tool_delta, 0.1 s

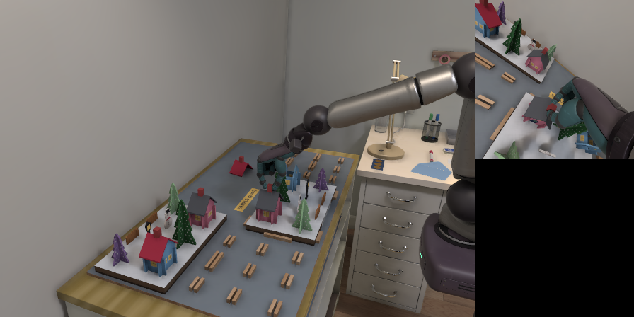R 88 497 968, -3 100 2, -92 -3 40, 5, tips 15 31 124, 16 59 126, 7 44 65, -10 42 57, -22 42 52. Base. Camera 631, 0 39 92, 100 0 0

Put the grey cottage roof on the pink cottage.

R500501488500500500516t500488500i499514500m500500503r500499503l500499503
